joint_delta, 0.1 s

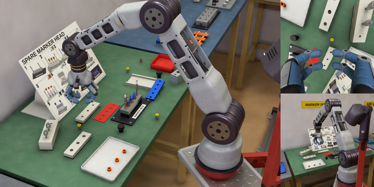R joints 48 29 96 -1 56 -23, 667 -426 124, -2 1 -100, 91 -42 -2, 23, tips 18 -20 130, 18 20 130, -18 19 130, -18 -19 131. Torso joints 378. Base. Camera 1003 909 1078, -33 -76 -56, -91 41 0

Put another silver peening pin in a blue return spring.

R453552420505524616499t500500500i500500500m500500500r500500500 B500500500
